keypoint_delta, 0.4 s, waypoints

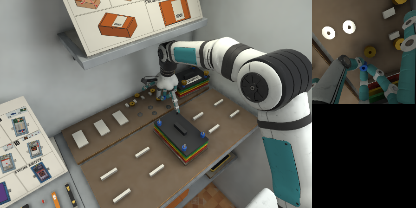R 34 598 654, -5 99 10, 65 -5 75, 11, tips 0 -13 147, 103 -34 137, 7 10 147, -8 11 147, -103 -33 138. Base. Camera 648, -1 70 71, 100 1 0

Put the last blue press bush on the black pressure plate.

R525469452501497528487496512t500510495i490503506m495494496r505492495l509503506 B500500500
